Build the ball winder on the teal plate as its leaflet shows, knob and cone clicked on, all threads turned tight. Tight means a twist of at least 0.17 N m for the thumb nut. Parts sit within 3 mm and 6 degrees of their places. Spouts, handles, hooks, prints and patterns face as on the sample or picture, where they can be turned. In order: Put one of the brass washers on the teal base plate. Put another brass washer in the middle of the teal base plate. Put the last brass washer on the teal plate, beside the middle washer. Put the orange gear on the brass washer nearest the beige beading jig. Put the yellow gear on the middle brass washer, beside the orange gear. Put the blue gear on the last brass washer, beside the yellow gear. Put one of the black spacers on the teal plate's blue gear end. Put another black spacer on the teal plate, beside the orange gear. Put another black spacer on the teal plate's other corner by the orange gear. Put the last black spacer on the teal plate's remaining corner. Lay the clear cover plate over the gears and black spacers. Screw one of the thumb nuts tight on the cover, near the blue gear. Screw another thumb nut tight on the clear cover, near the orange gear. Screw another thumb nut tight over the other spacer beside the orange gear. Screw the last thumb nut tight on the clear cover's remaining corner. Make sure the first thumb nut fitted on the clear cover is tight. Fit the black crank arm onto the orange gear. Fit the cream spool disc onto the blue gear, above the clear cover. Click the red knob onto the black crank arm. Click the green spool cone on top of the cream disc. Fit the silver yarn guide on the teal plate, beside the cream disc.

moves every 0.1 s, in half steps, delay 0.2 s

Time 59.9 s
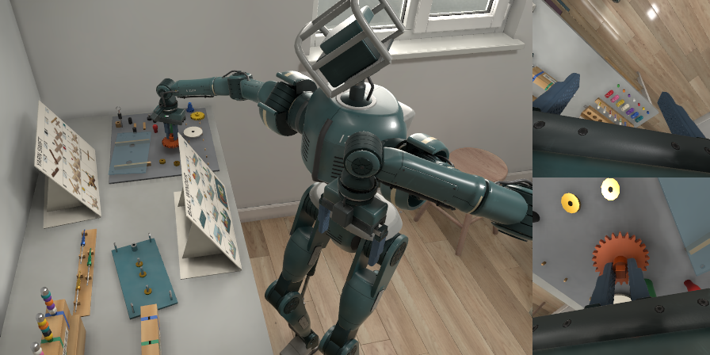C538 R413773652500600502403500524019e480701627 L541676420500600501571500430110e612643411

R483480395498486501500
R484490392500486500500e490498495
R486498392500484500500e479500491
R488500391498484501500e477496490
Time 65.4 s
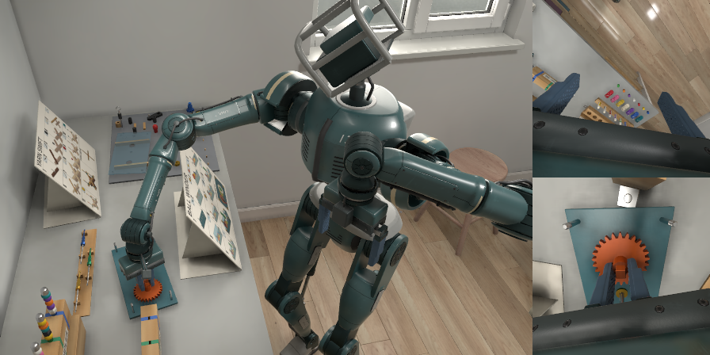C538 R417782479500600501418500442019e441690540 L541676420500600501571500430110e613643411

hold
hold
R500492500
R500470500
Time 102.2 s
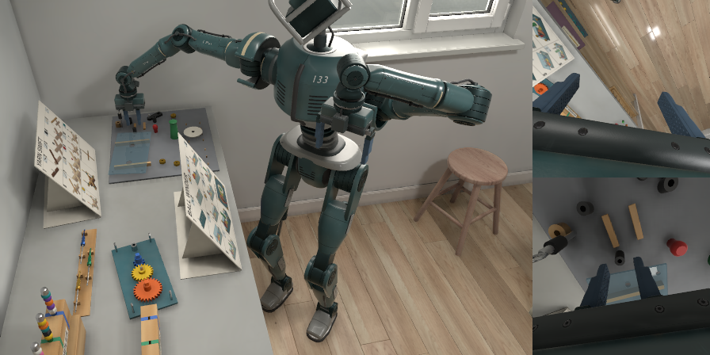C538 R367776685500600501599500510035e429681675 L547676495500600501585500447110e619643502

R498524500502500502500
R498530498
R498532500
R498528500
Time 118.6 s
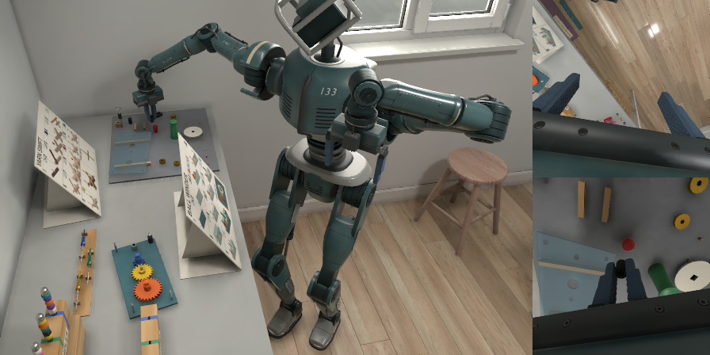C538 R387769680500600501581499558014e453679673 L552676475500600500585500447110e623643482

B536539500
R500500500 B536539499
B535539500
B534538500
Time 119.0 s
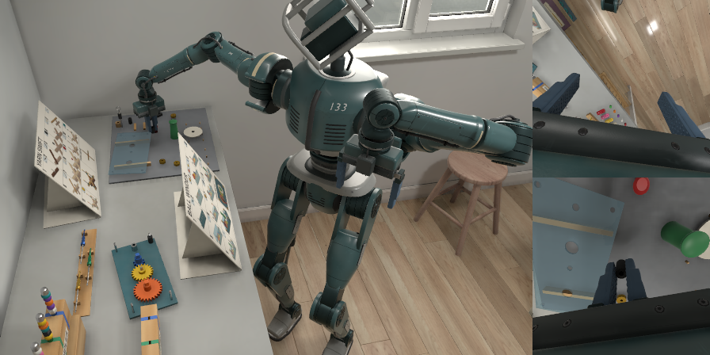C538 R392769659500600502581499558014e458679653 L556676454500600501585500447110e628643461

B533537500
B532535499
B530532499
B527529500
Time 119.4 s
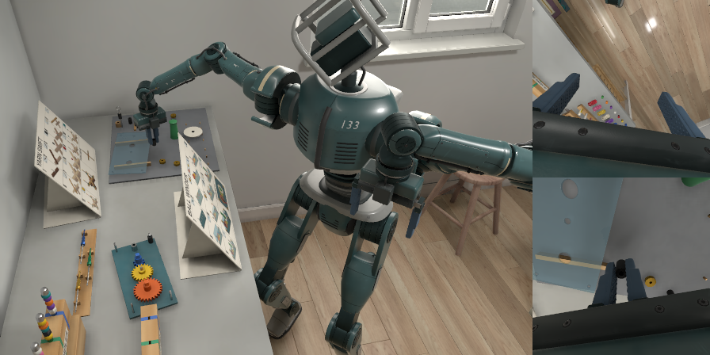C538 R397769638500600502581499558014e463679632 L561676433500600501585500447110e633643440

B524526500
B520522500
B516518500
B512514500
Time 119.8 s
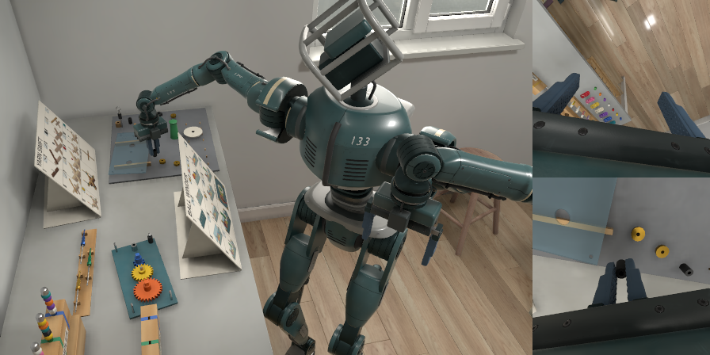C538 R401769622500600502582499558014e467679615 L565676416500600501584500446110e636643423

B508509500
B504504500
hold
hold
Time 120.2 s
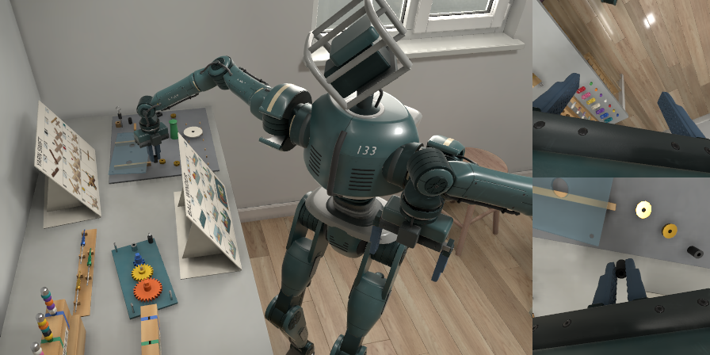C538 R403768614500600502582499558014e469679607 L567676408500600501584500446110e638643415

hold
hold
R502488473500498500500
R503478445500494500500
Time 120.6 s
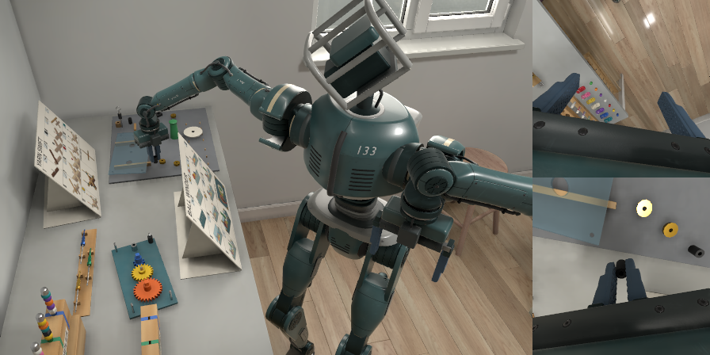C538 R403769614500600501582499558014e469679607 L567676408500600501584500446110e638643415

R505480416500490500500
R506490398500490500500
R506498386500488500500e486492490
R508500385500488500500e477502485
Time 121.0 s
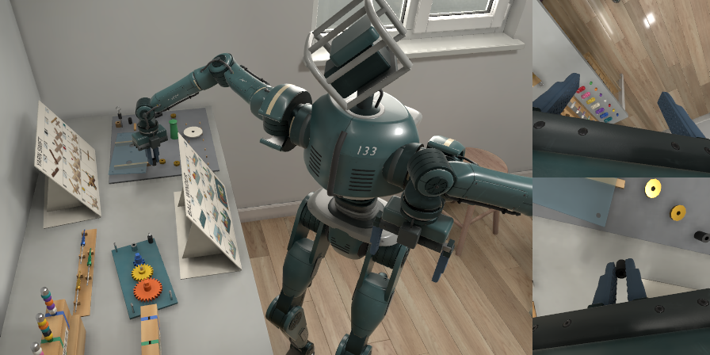C538 R403766604500600502579499561014e469676607 L567676408500600501584500446110e638643415

R508500385500488500500e475502482
R508500385498490500500e466504475
R508502383498490498500e461508470
R508502385500488498500
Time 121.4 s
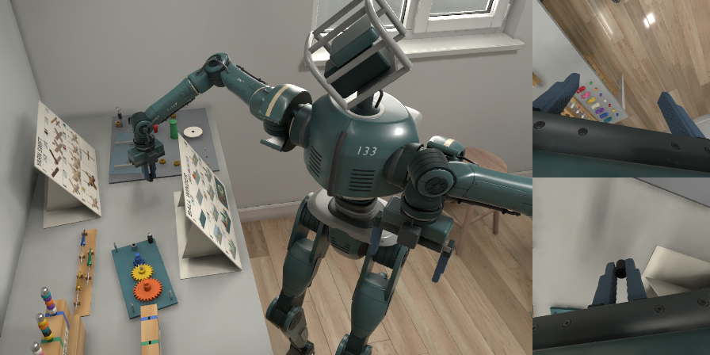C538 R404765580500600502574499567014e465675604 L567676408500600501584500446110e638643415

R508502385500488500500
R508500385500490500500
R506500386498490500500
R508502385500488500500
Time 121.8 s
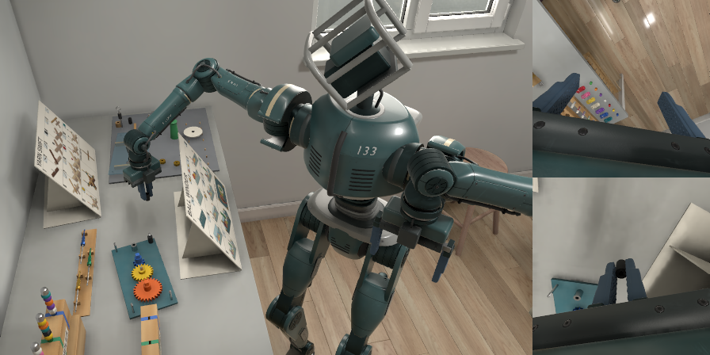C538 R406766556500600502568499573014e456677597 L567676408500600501584500446110e638643415

R508502385500488500500
R508500385500488500500
R506500386498490500500
R506500386498490500500
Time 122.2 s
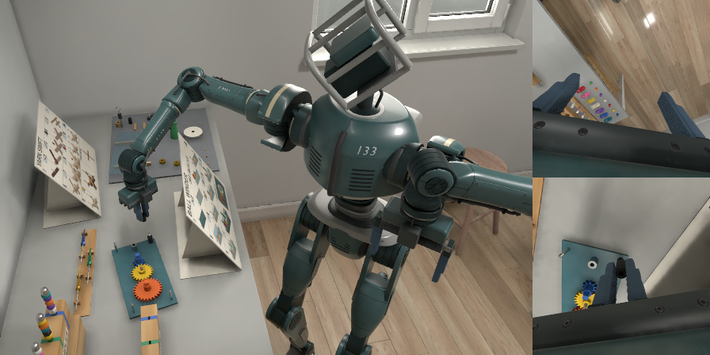C538 R407767531500600502562499578014e446679584 L567676408500600501584500446110e638643415

R509502387500488500500
R508500385500488500500e467506404
R508500385500490500500e475506403
R506498386498490502500e480508398
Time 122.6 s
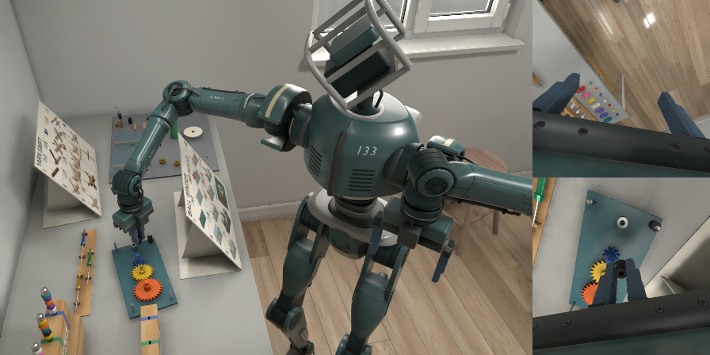C538 R408767507500600501556499583014e438682568 L567676408500600501584500446110e638643415

R509504387500488500500
R506504386500488500500
R507508392500490500500
R507512402498490502500
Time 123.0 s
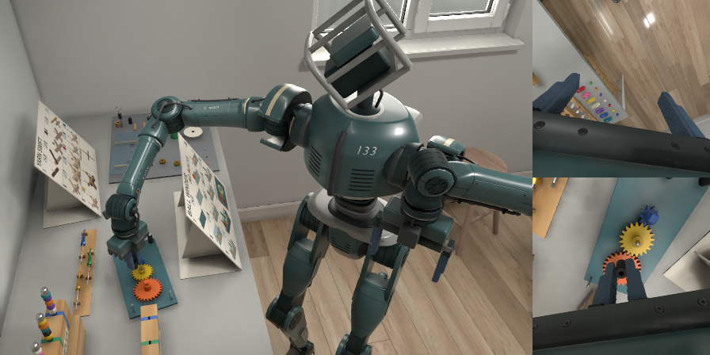C538 R409767483500600501549499587014e434683547 L567676408500600501584500446110e638643415

R505518428498492502500
R503522455
R501518480500498500500
hold
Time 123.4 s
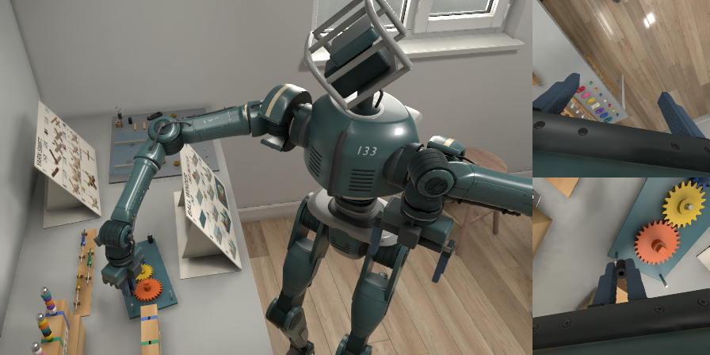C538 R411770463500600501543499591014e435687527 L567676408500600501584500446110e638643415

hold
hold
hold
hold
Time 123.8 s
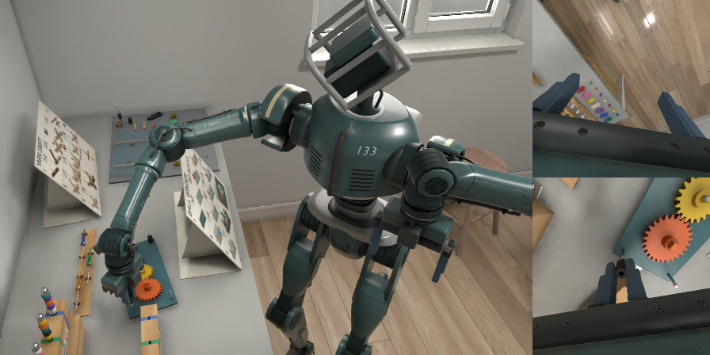C538 R411772461499600501542499591014e436689524 L567676408500600501584500446110e638643415

R498500502
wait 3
R500502502
R500506502
R502510502
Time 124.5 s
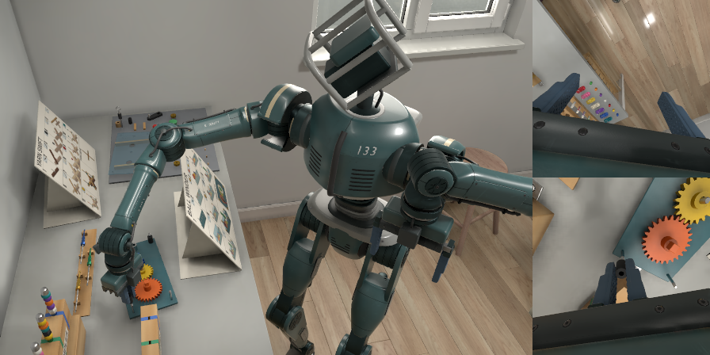C538 R410772461499600501542499591014e436688524 L567676408500600501584500446110e638643415

R502512502498500498500
R500512502
R500510500
R500510498
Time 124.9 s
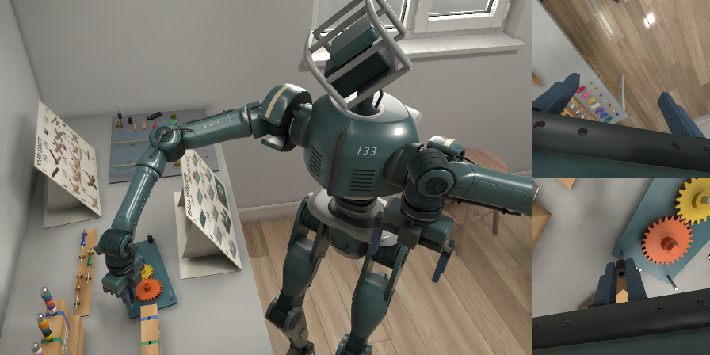C538 R411774461500600501542499591014e436689524 L567676408500600501584500446110e638643415

R500510498
R500512500
R500512500
R500512500
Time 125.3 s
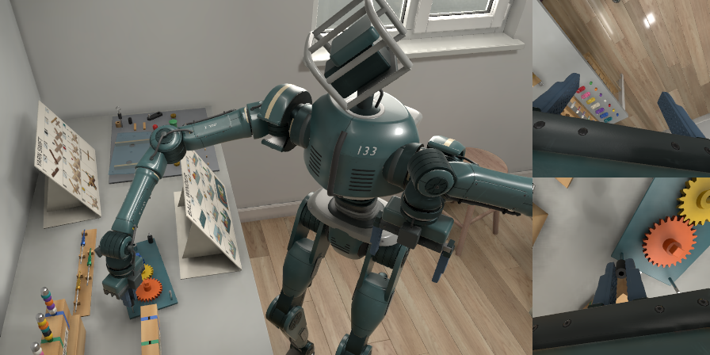C538 R411776461500600500542500591014e436691524 L567676408500600501584500446110e638643415

R500510500
R500512500
R500516500
R500502500
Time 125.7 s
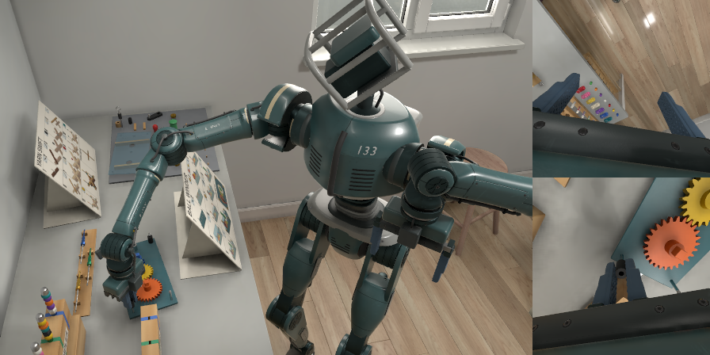C538 R411778461500600500542500591014e437691523 L567676408500600501584500446110e638643415

hold
hold
hold
hold
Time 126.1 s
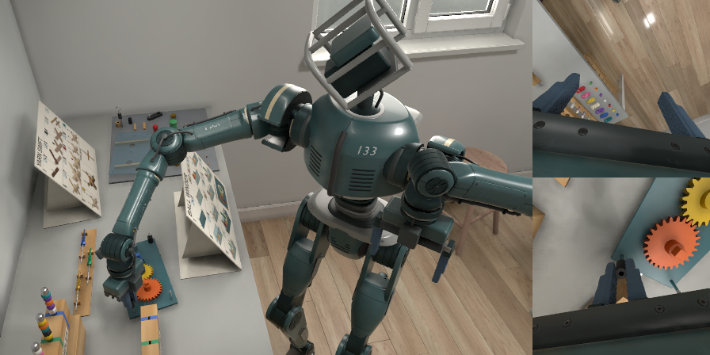C538 R411778461500600501542499591014e437691523 L567676408500600501584500446110e638643415

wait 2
R498500502
R498502502
R498506502
R500510500
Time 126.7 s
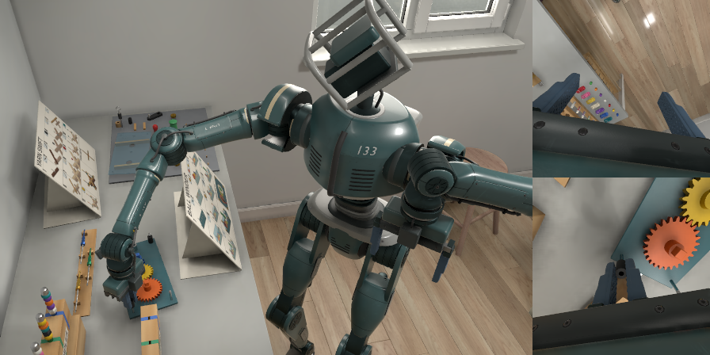C538 R411778461500600500542500591014e437691524 L567676408500600501584500446110e638643415

R500510500
R500510500
R500510500
R500510500
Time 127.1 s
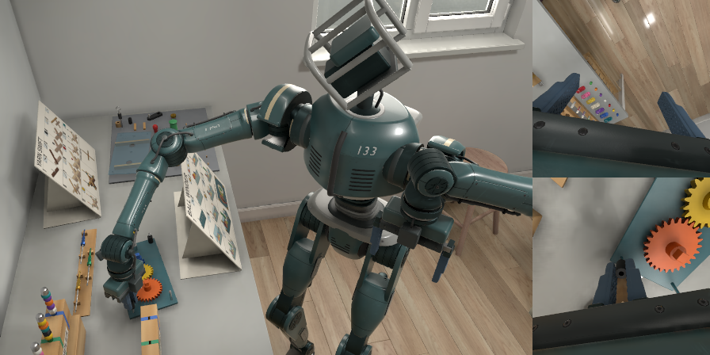C538 R411780462500600500542500591014e437692523 L567676408500600501584500446110e638643415

R500512500
R500512500
R500510500
R500510500
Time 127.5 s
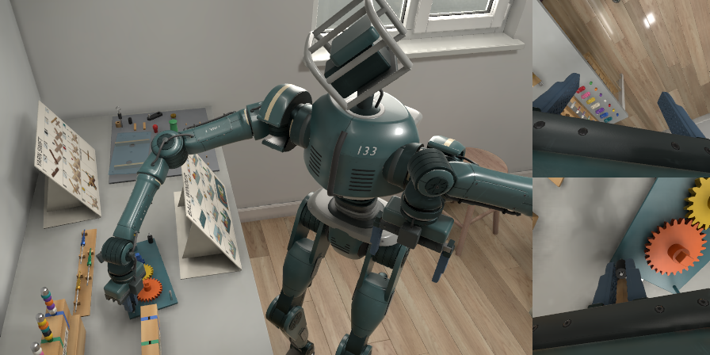C538 R411782462500600500542500591014e437693523 L567676408500600501584500446110e638643415

R500510500
R500510500
R500510500
R500510500
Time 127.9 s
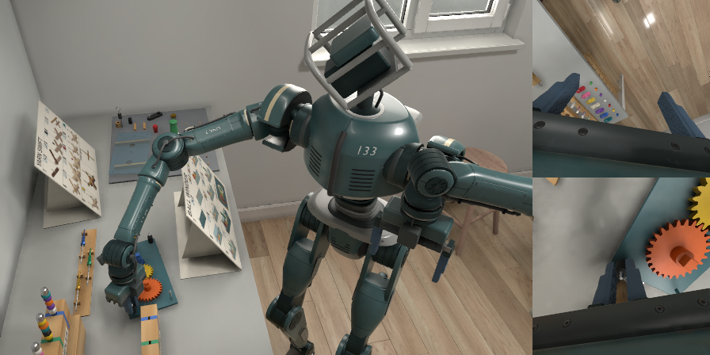C538 R410784462500600500542500591014e438695522 L567676408500600501584500446110e638643415

hold
hold
hold
R500504500500500500510
hold
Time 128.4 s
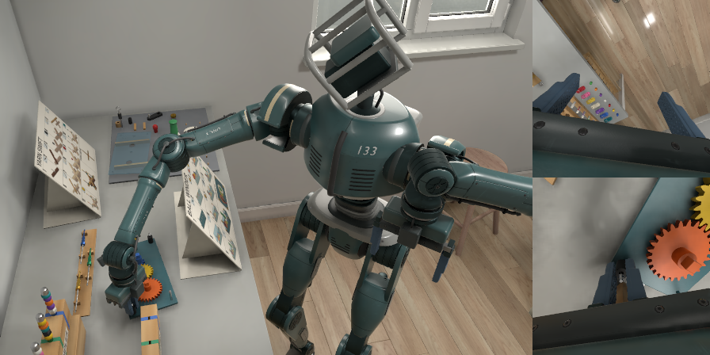C538 R411785462500600500542500591014e438695521 L567676408500600501584500446110e638643415

hold
hold
R500494500
R500482500
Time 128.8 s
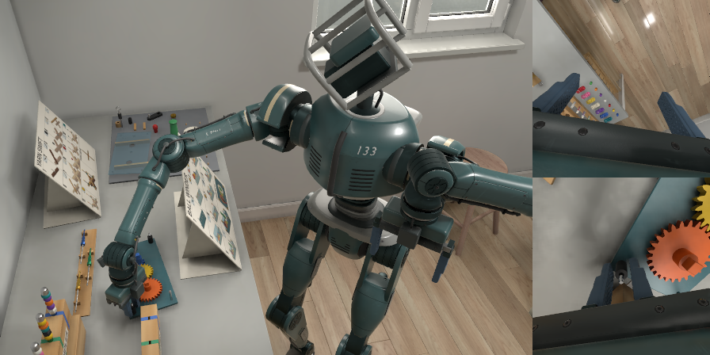C538 R411786462500600501542500591024e438696521 L567676408500600501584500446110e638643415

R500468500
R500460500
R498454512500500500511
R493452546
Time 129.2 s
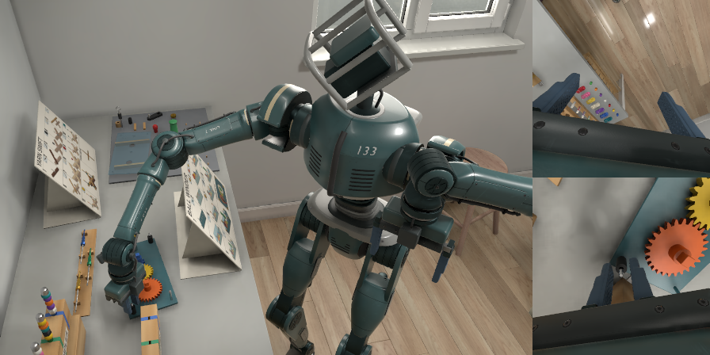C538 R411781462500600500542500591024e437694523 L567676408500600501584500446110e638643415

R486458581
R484472602
R485486608
R485494610
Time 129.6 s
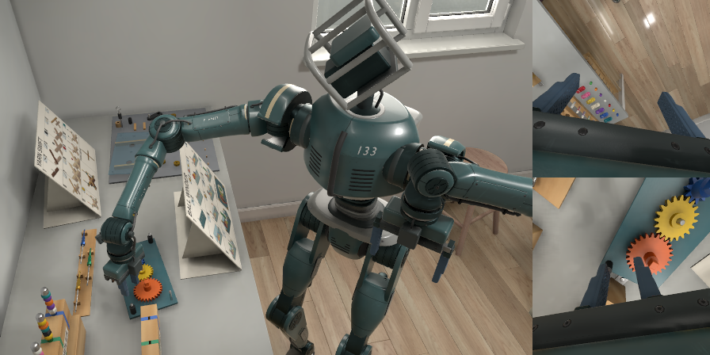C538 R409772473500600500542500591035e434688534 L567676408500600501584500446110e638643415

R485498610
R485500610
R485500610
R483500608
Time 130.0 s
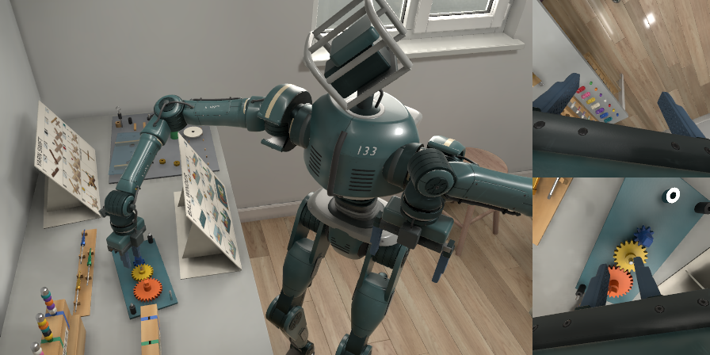C538 R406771496500600500542500591035e435685554 L567676408500600501584500446110e638643415

R483500608
R483500610
R483500610
R485500608
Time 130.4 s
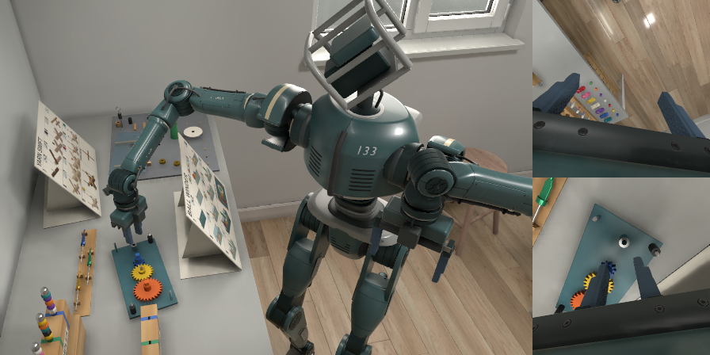C538 R403770519500600500542500591035e439682572 L567676408500600501584500446110e638643415

R485500610502500500500
R483498610
R483500610
R485500610e533492541 Le500500500
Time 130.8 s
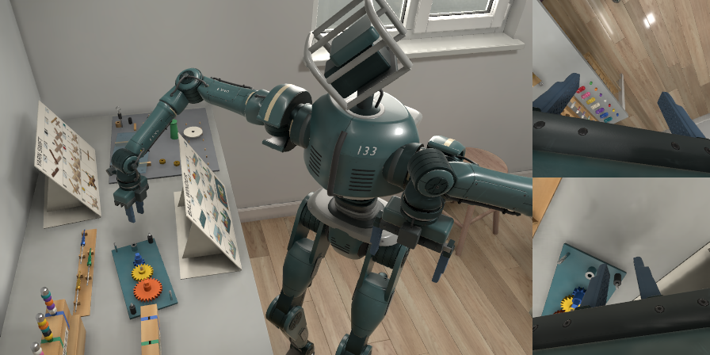C538 R400770542500600501542499591035e446679585 L567676408500600501584500446110e638643415

R485500608e530496538
R485500608
R489500611
R497498610
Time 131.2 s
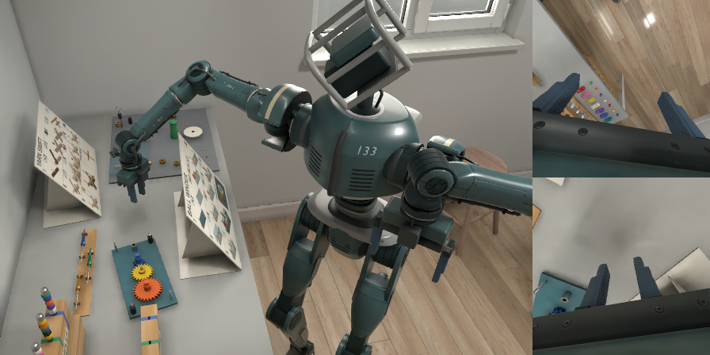C538 R397770565500600501542499591035e453677593 L567676408500600501584500446110e638643415

R509498608
R521500608e538496535
R535500604e544498538
R548500598e551492539
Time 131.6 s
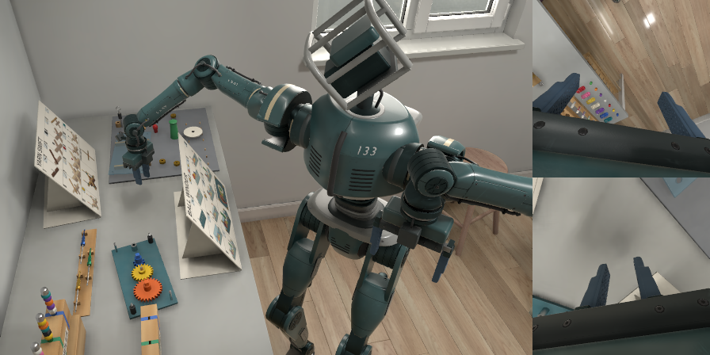C538 R398769588500600501542499591035e458675599 L567676408500600501584500446110e638643415

R563498589e557486540
R573498580e567482540
R582502572e569486538
R588504567e570486534
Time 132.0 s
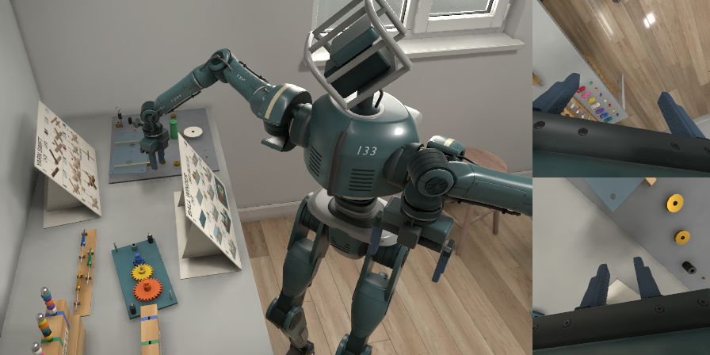C538 R409769608500600501542499591035e469673607 L567676408500600501584500446110e638643415

R585510564e569488528
R580518558e562498523
R566528548
R541536530
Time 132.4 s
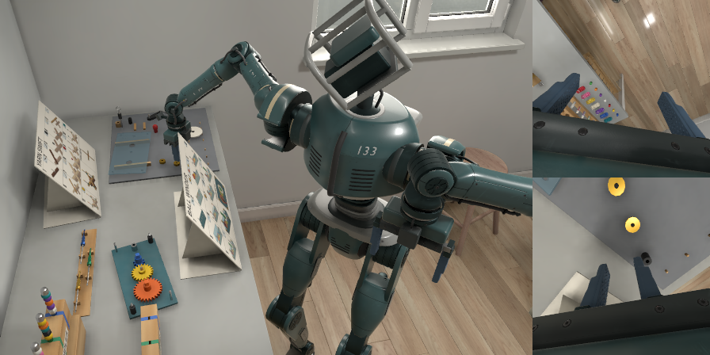C538 R427770621500600501542499591035e484670614 L567676408500600501584500446110e638643415

R519532515
R505518503
hold
R500500500
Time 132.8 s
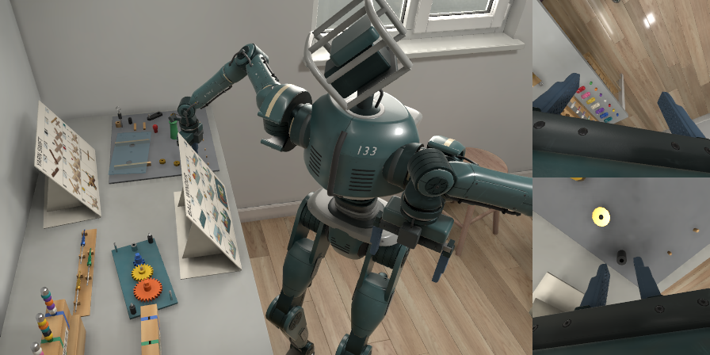C538 R435776627500600501542499591035e490672616 L567676408500600501584500446110e638643415

hold
R498504500
R498512500
R498522500
R500528500
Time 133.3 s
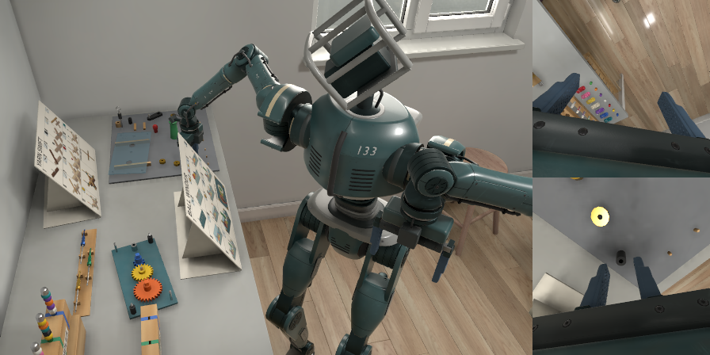C538 R435777627500600501542499591035e490673616 L567676408500600501584500446110e638643415

R498528500
R500524500
R500516500
hold
